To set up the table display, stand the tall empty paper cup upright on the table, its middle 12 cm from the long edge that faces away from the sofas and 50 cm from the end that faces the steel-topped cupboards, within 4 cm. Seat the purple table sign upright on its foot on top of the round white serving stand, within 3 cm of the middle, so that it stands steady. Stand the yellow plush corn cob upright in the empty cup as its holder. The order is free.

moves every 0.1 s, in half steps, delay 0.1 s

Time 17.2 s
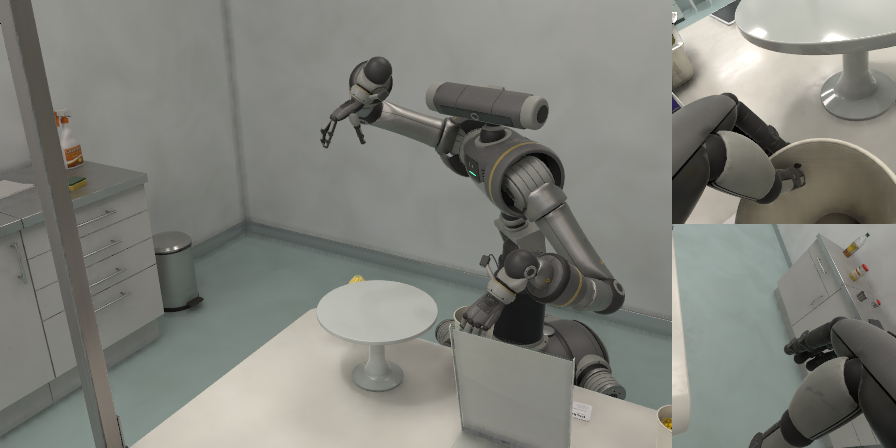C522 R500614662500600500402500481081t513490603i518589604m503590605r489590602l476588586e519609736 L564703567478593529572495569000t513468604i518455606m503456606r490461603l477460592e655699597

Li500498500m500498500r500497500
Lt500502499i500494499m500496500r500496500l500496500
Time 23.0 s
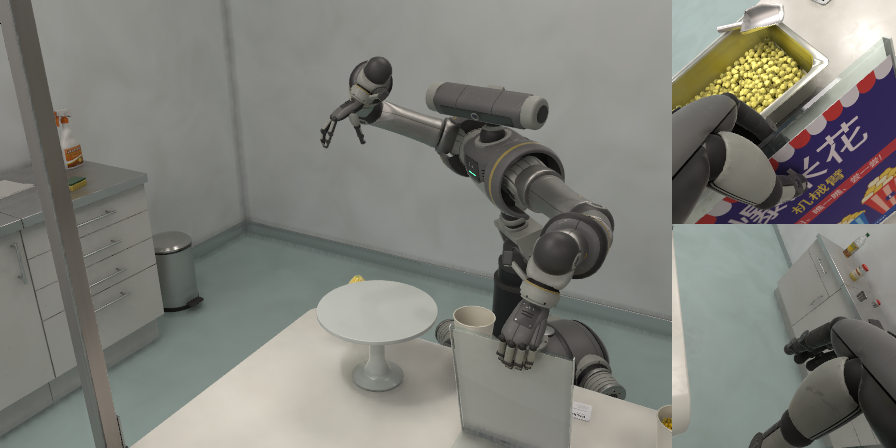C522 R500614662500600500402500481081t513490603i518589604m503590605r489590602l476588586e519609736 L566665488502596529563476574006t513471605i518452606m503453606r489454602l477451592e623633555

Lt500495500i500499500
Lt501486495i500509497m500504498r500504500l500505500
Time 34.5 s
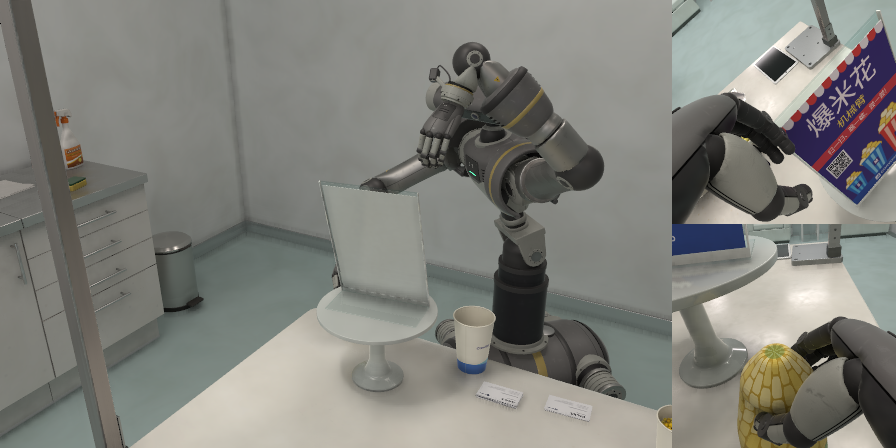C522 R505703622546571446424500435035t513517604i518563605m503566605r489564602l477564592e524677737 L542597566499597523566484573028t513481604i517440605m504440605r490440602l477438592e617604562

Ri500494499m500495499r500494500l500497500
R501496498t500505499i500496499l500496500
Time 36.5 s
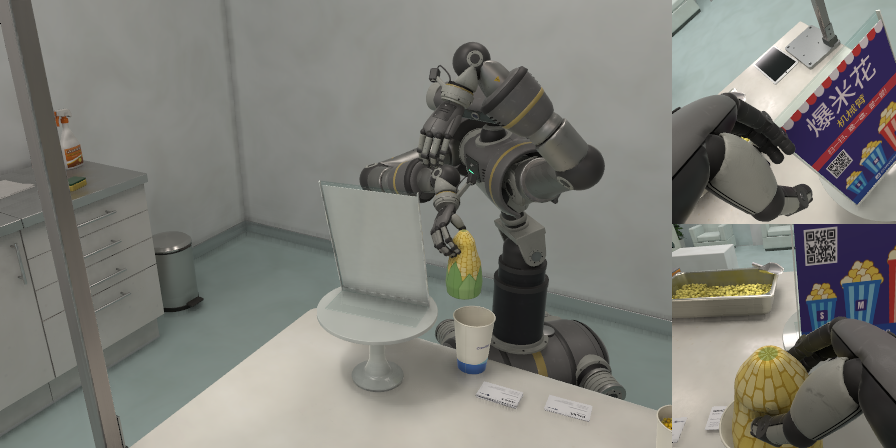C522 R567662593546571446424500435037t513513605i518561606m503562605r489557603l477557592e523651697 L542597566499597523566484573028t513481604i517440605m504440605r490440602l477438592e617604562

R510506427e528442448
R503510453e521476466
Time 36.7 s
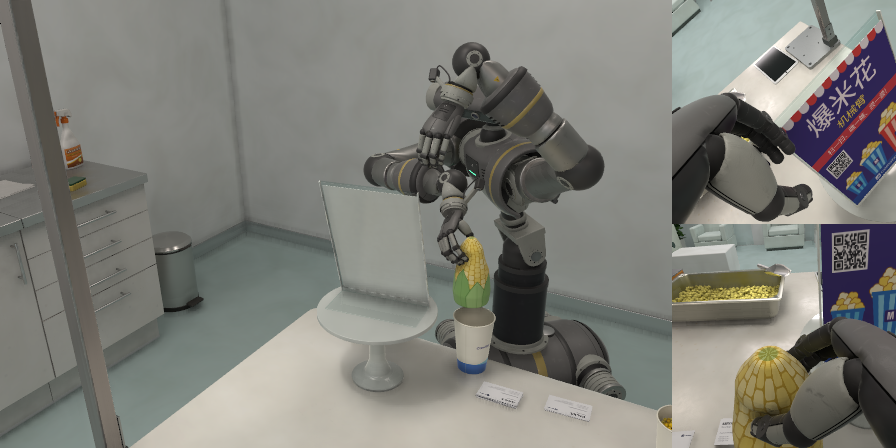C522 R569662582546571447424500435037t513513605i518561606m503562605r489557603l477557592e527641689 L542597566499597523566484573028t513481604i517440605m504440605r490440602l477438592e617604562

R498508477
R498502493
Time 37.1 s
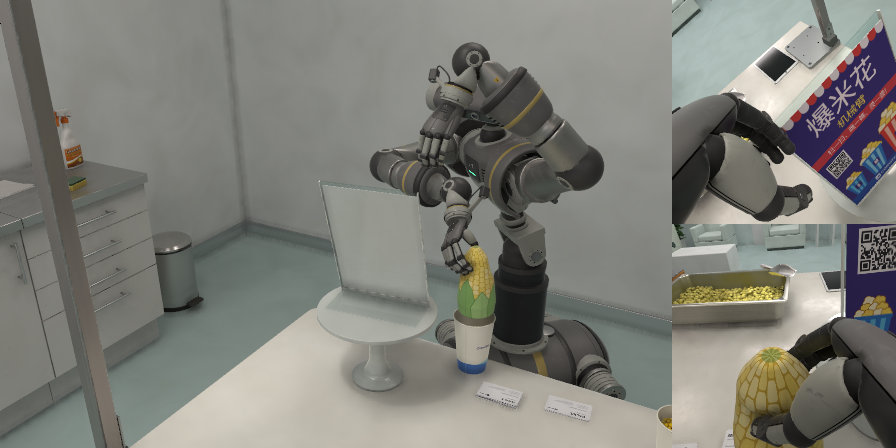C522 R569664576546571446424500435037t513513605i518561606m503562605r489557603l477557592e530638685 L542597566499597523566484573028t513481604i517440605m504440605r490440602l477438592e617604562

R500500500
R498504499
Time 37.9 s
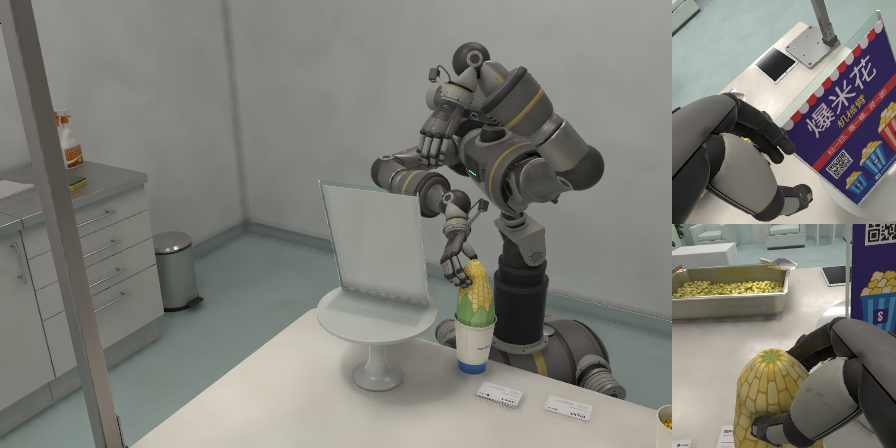C522 R569673574546571446424500435037t513513605i518561606m503562605r489557603l477557592e530644684 L542597566499597523566484573028t513481604i517440605m504440605r490440602l477438592e617604562

R498546499e507556504
R500540500e507548504
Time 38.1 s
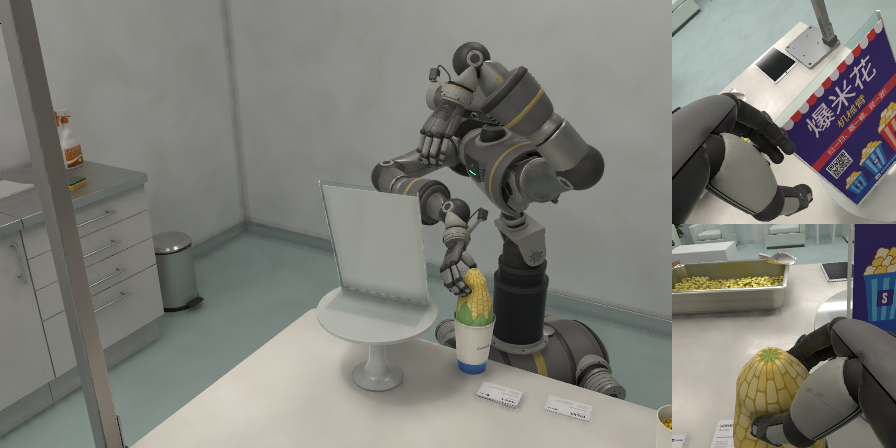C522 R569679574546571446424500435037t513513605i518561606m503562605r489557603l477557592e531649685 L542597566499597523566484573028t513481604i517440605m504440605r490440602l477438592e617604562

R500536500e507544504
R500532500e509544505
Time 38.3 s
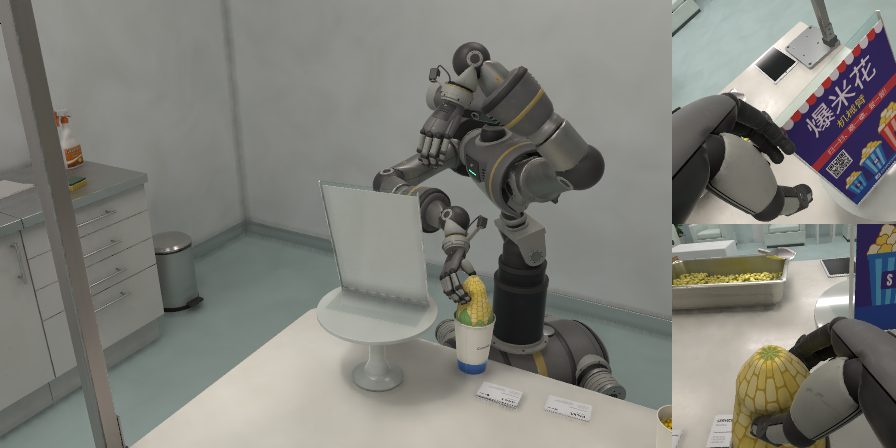C522 R569683574546570446424500435036t514513605i518561606m503562605r489557603l477557592e532654685 L542597566499597523566484573028t513481604i517440605m504440605r490440602l477438592e617604562

R500530500e510536503
R500526500
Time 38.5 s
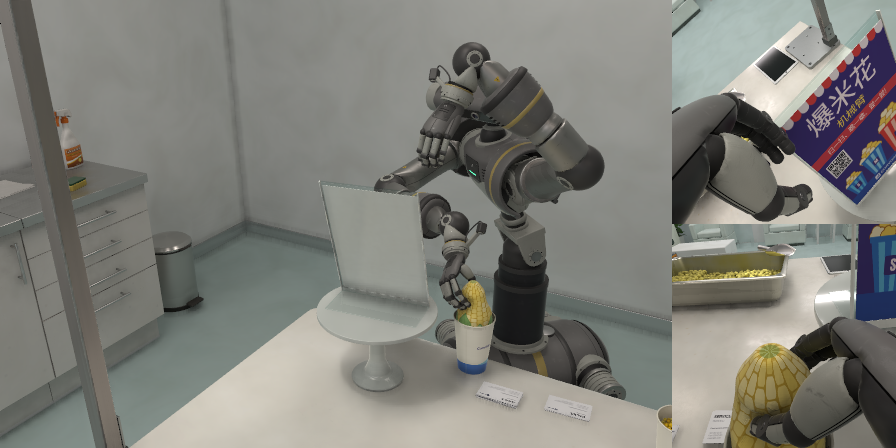C522 R569686574546570446424500435036t514513605i518561606m503562605r489557603l477557592e533659686 L542597566499597523566484573028t513481604i517440605m504440605r490440602l477438592e617604562

R500518500
hold
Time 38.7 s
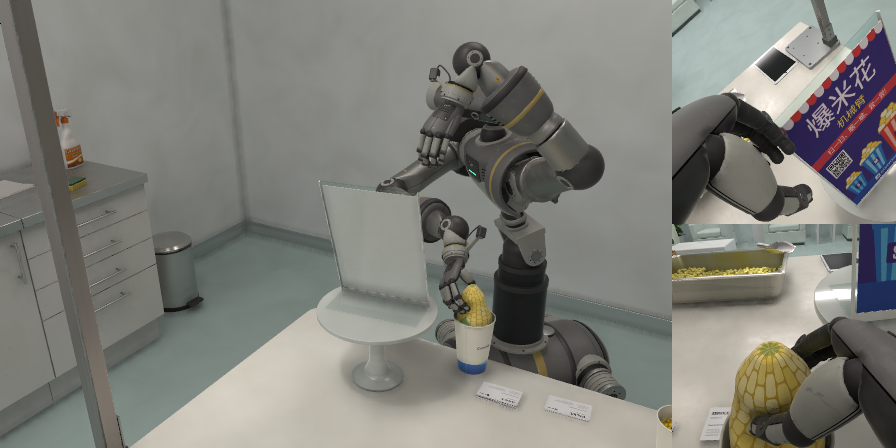C522 R569689574546571446424500435036t514513605i518561606m503562605r489557603l477557592e533661686 L543597566499597523566484573028t513481604i517440605m504440605r490440602l477438592e617604562

hold
hold
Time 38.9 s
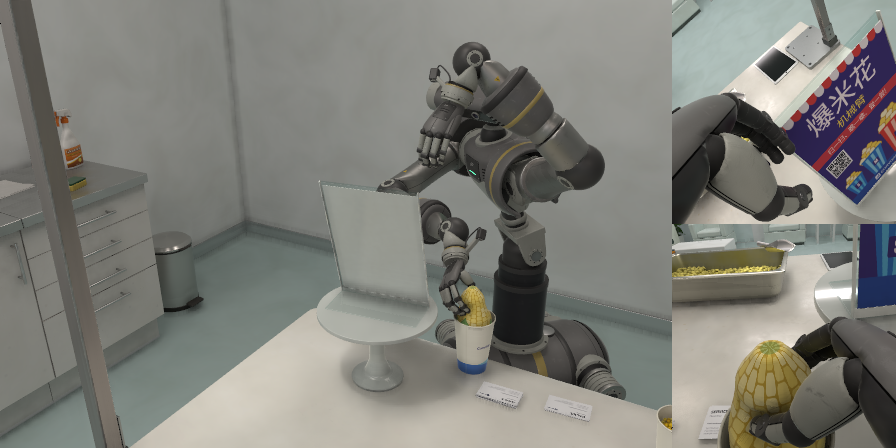C522 R569690574546570446424500435036t514513605i518561606m503562605r489557603l477557592e534662686 L542597566499597523566484573028t513481604i517440605m504440605r490440602l477438592e617604562

hold
R501500498t498500500i500504500m500504501r500505500l500506501
R501498498t498491500i500513500m500513501r500513501l500515500
R500498500t498485500i500518500m500518500r500523499l500522497
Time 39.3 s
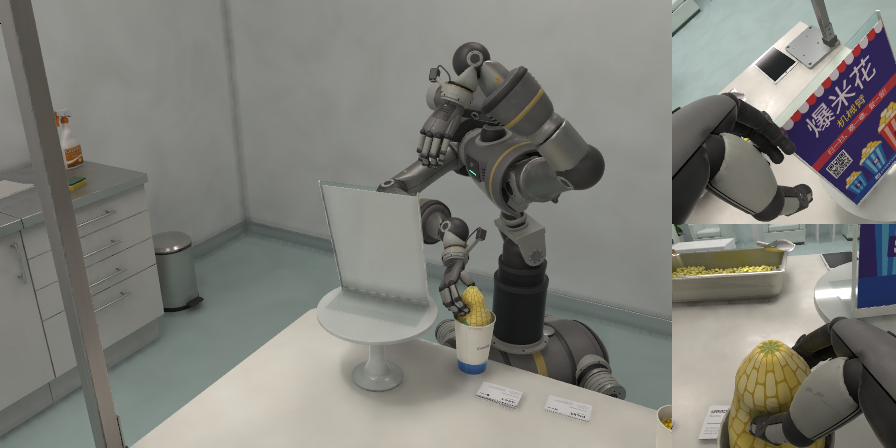C522 R569690574546571446424500435037t514513605i518562606m503563605r489558603l477558592e534662686 L542597566499597523566484573028t513481604i517440605m504440605r490440602l477438592e617604562

R500498500t498486499i500516499m500516499r501520499l500516497
R500496500t498489499i500509499m500508499r501515498l501508498
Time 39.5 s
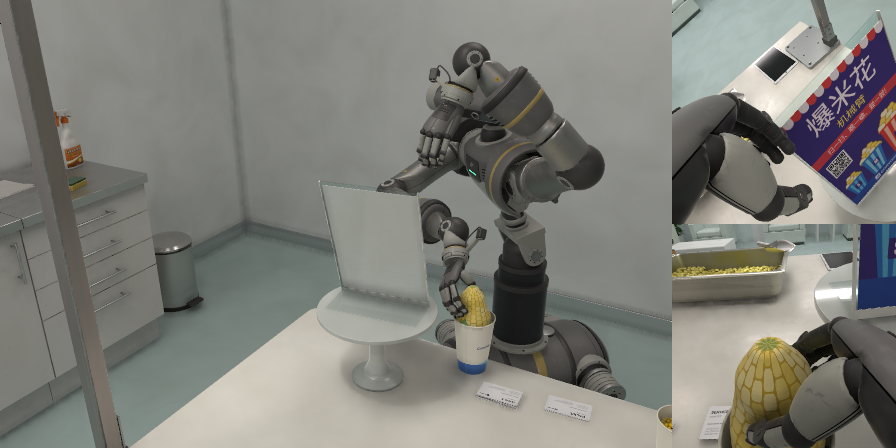C522 R569689574546571446424500435057t514505605i518573606m503574606r489570604l476571592e533662686 L542597566499597523566484573028t513481604i517440605m504440605r490440602l477438592e617604562

Rt499493499r500505499l501502499
Rt499497499i500501500r500500499l500503499
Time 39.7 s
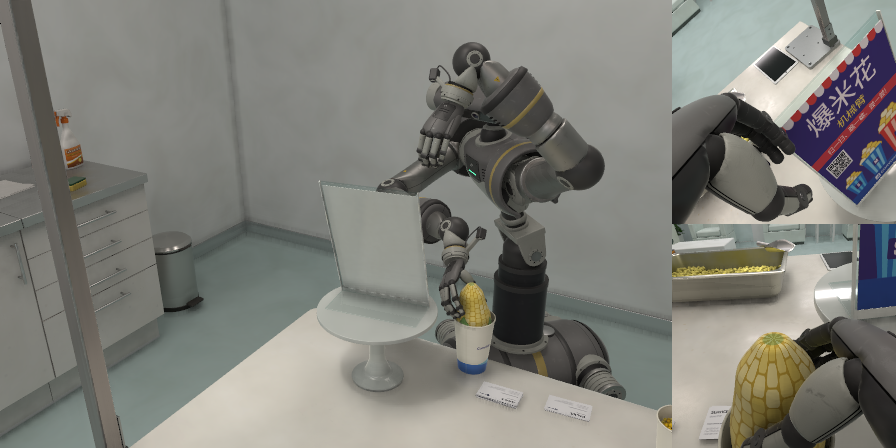C522 R569689574546571446424500435072t513497605i518581605m503581605r490582603l476580590e533661686 L542597566499597523566484573028t513481604i517440605m504440605r490440602l477438592e617604562

Rt500502500i500499500r500498500
Ri500499500
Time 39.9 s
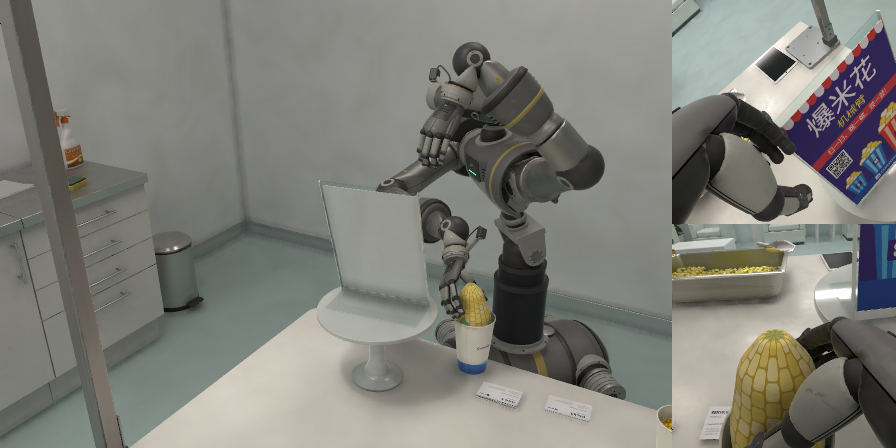C522 R569689574546571446424500435076t512493604i518582605m503582605r489583602l477579590e533661686 L542597566499597523566484573028t513481604i517440605m504440605r490440602l477438592e617604562

R500496500t500503500
R502474501
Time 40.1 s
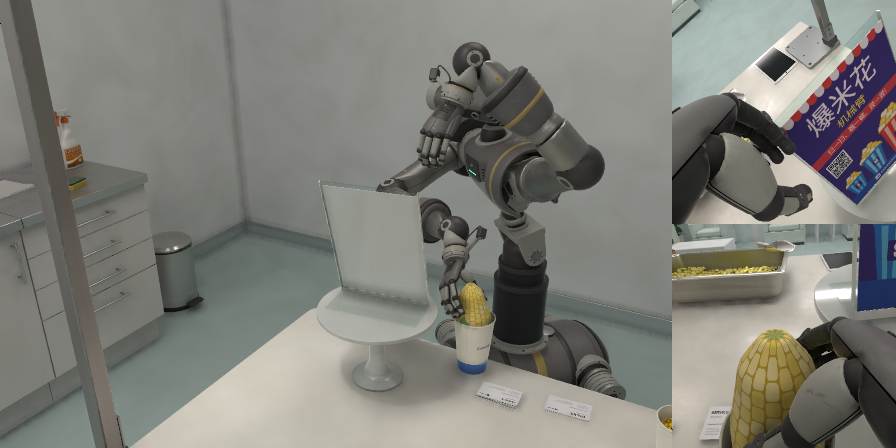C522 R569689574546571446424500435074t512495604i518581605m503582605r490582602l477582589e533661686 L542597566499597523566484573028t513481604i517440605m504440605r490440602l477438592e617604562

R502446501t500501500
R500422506
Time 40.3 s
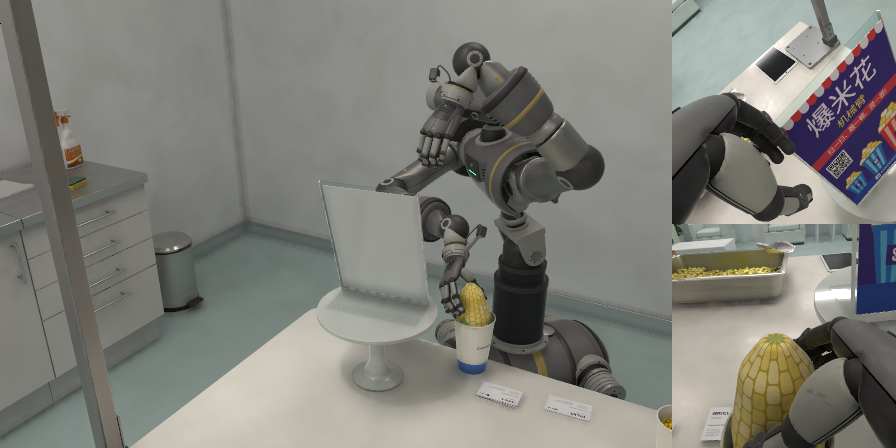C522 R569687575546571446424500435072t512497604i518581605m503582605r490582602l476582589e533660686 L542597566499597523566484573028t513481604i517440605m504440605r490440602l477438592e617604562

R499412517e479434506
R485430545e463432534
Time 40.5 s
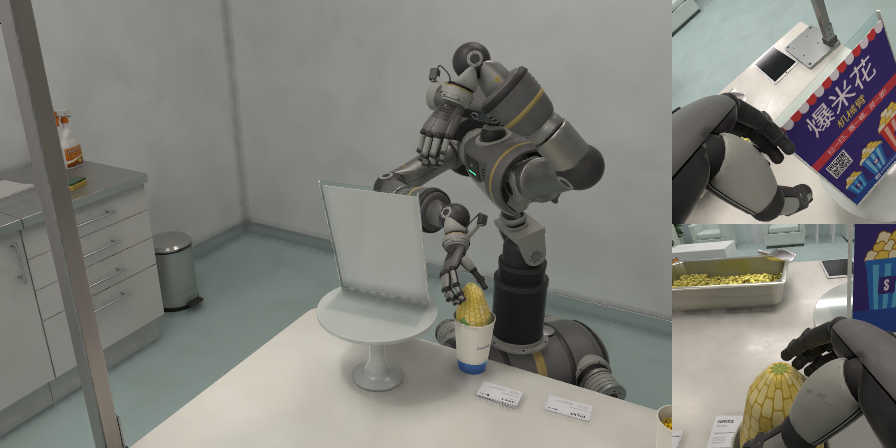C522 R569678575546571446424500435072t512497604i518581605m503582605r490582602l476582589e532655685 L542597566499597523566484573028t513481604i517440605m504440605r490440602l477438592e617604562

R470452572e453436562
R462468585e451446579
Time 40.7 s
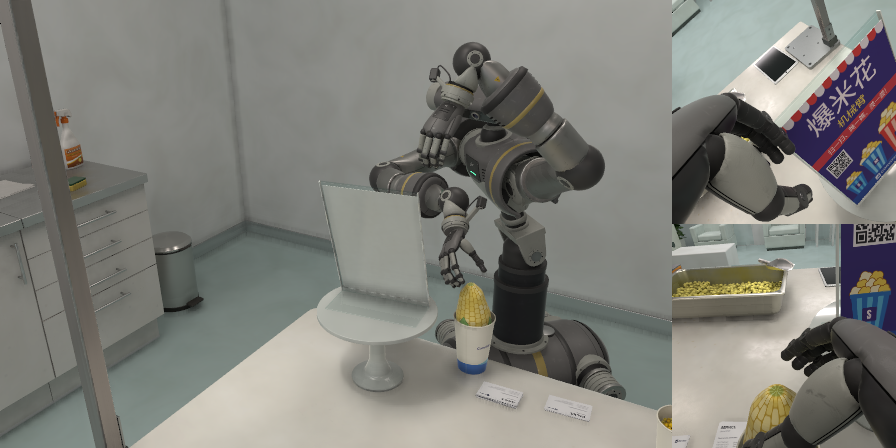C522 R568670579546571446424500435072t512497604i518581605m503582605r490582602l476582589e528647689 L543597565499597523566484573028t513481604i517440605m504440605r490440602l477438592e617604562

R462478588e457464587
R463482590
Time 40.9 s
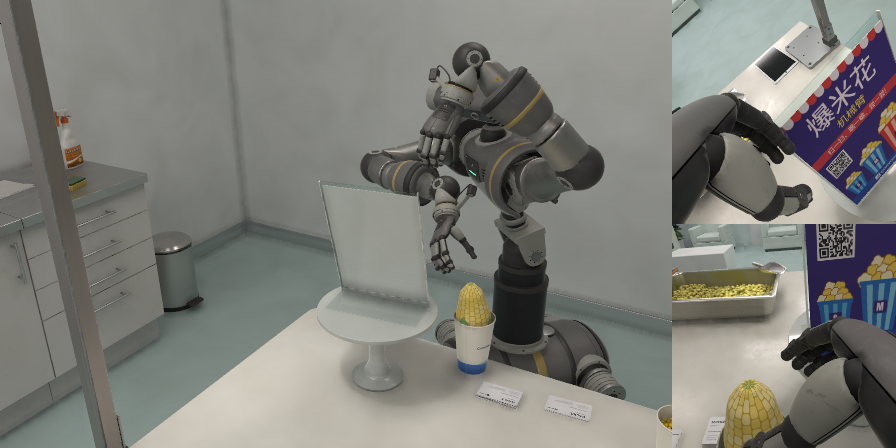C522 R563666589546571446424500435072t512497604i518581605m503582605r490582602l476582589e522641697 L542597566499597523566484573028t513481604i517440605m504440605r490440602l477438592e617604562

R466482584
R471486568
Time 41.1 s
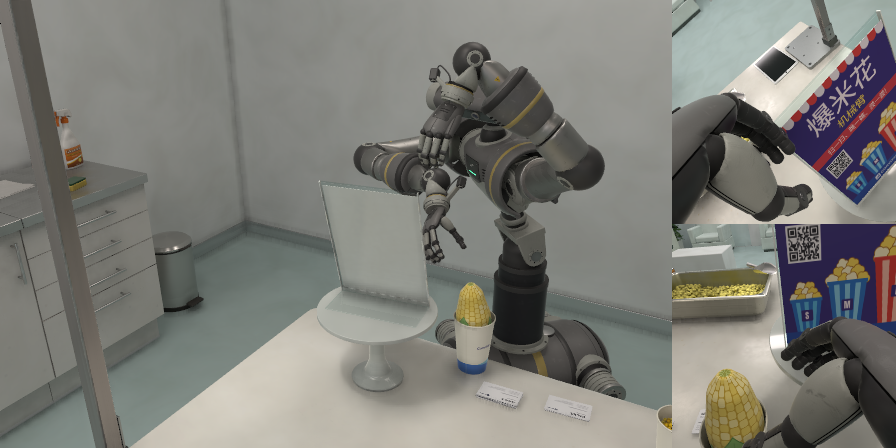C522 R559664599546570446424500435072t512497604i518581605m503582605r490582602l476582589e518639708 L543597566499597523566484573028t513481604i517440605m504440605r490440602l477438592e617604562

R480490546
R489496522
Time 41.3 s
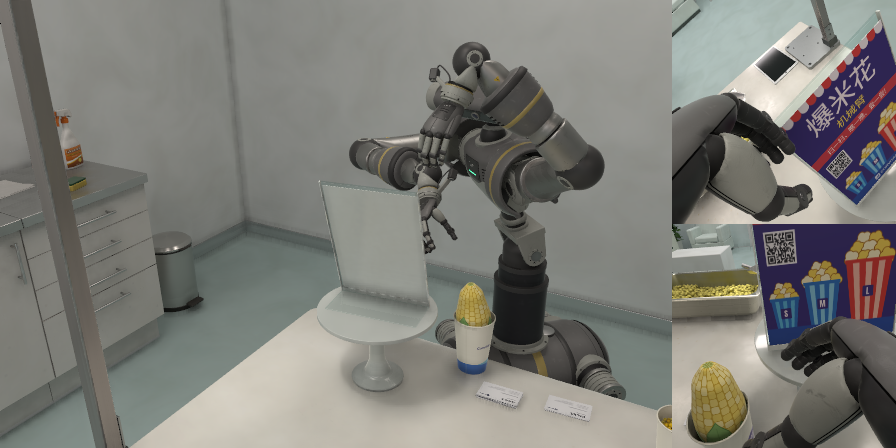C522 R556662607546570446424500435072t512497604i518581605m503582605r490582602l476582589e516638716 L542597566499597523566484573028t513481604i517440605m504440605r490440602l477438592e617604562

hold
R500500500
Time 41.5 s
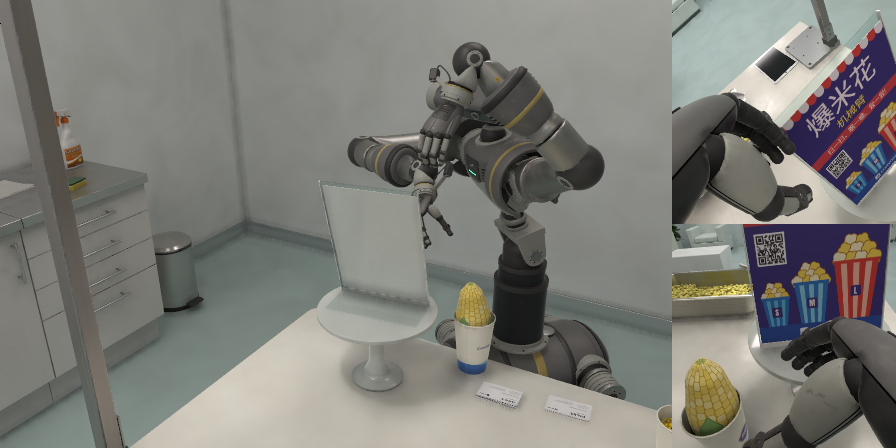C522 R554662610546570446424500435072t512497604i518581605m503582605r490582602l476582589e515638719 L542597566499597523566484573028t513481604i517440605m504440605r490440602l477438592e617604562

hold
hold
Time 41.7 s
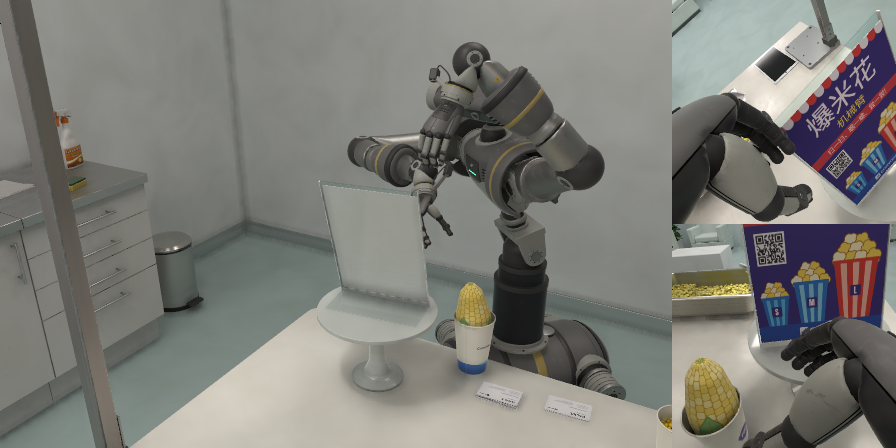C522 R554662610546571446424500435072t512497604i518581605m503582605r490582602l476582589e515637719 L542597566499597523566484573028t513481604i517440605m504440605r490440602l477438592e617604562

hold
hold
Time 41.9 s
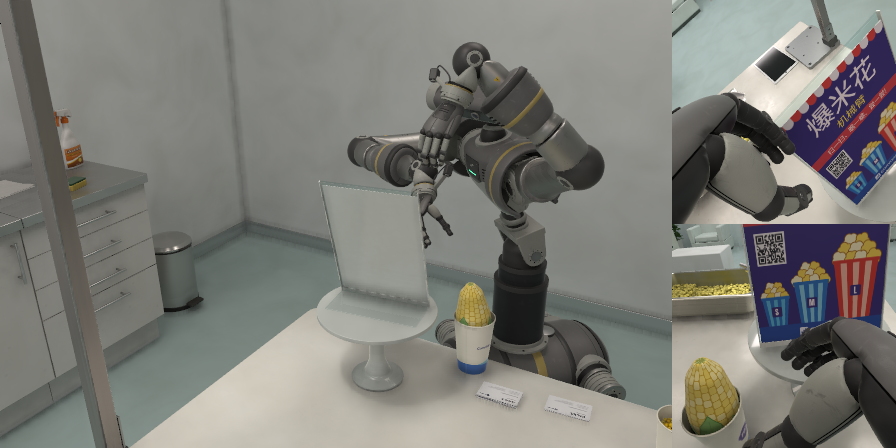C522 R554662610546571446424500435072t512497604i518581605m503582605r490582602l476582589e515637719 L542597566499597523566484573028t513481604i517440605m504440605r490440602l477438592e617604562

hold
hold
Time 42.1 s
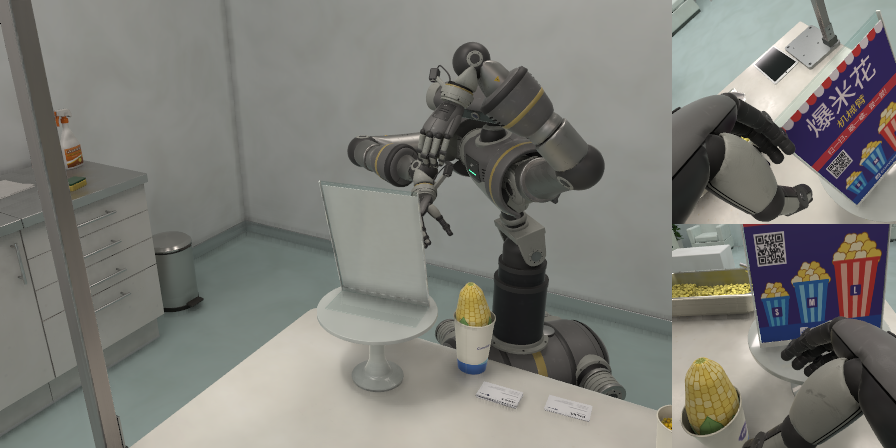C522 R554662610546571446424500435072t512497604i518581605m503582605r490582602l476582589e515637719 L542597566499597523566484573028t513481604i517440605m504440605r490440602l477438592e617604562

hold
hold
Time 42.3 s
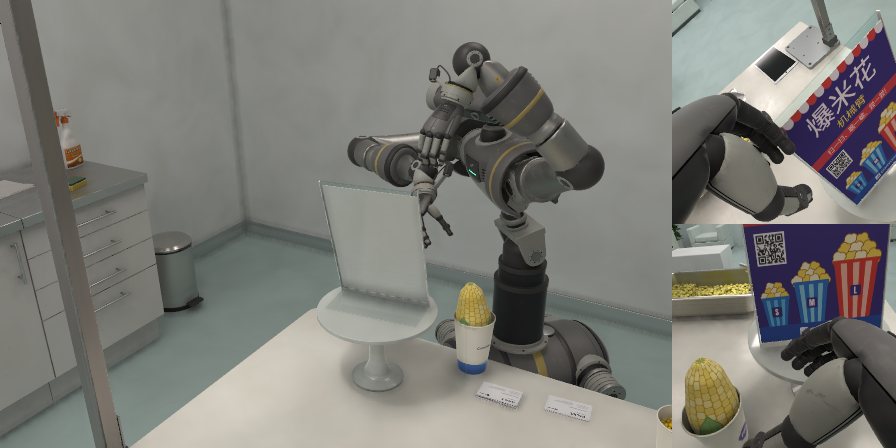C522 R554662610546571446424500435072t512497604i518581605m503582605r490582602l476582589e515637719 L542597566499597523566484573028t513481604i517440605m504440605r490440602l477438592e617604562

done
